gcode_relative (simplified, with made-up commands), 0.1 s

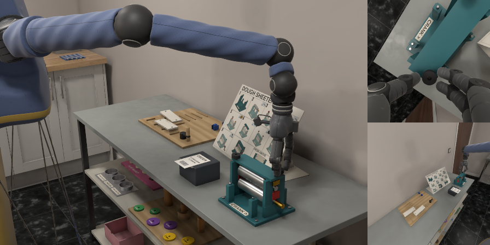R 837 -814 176, -1 0 -100, 66 75 -1, 31, tips 0 -28 176, 15 26 178, -15 26 178. Base. Camera 195 -2004 812, 26 90 -34, 96 -28 -3

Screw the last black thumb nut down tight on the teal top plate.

G91 G1 X-0.1 Y-0.9 Z0.6 A-0.2 B0.4 C11.8 S31.3
